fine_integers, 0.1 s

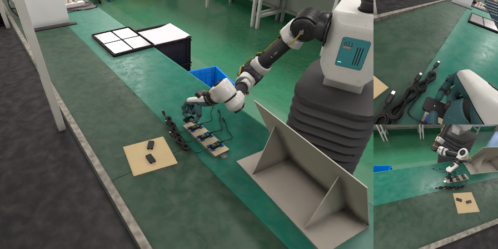R 361 -498 50, 33 -15 -93, -33 -94 4, 10, tips 18 29 107, 18 63 108, 7 44 65, -10 42 57, -22 41 52. Base. Camera 1199 62 810, -65 -44 -61, -56 83 -1
36053,-49773,4969,29518,-4986,5477,1000,1783,2872,10687,1761,6331,10822,664,4412,6467,-981,4183,5743,-2189,4145,5221,0,0,0

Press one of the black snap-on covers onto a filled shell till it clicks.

33721,-49638,3832,29378,-5621,5328,0,1754,3160,10501,1853,5824,10575,660,4410,6509,-989,4158,5762,-2141,4091,5247,15,3,-2
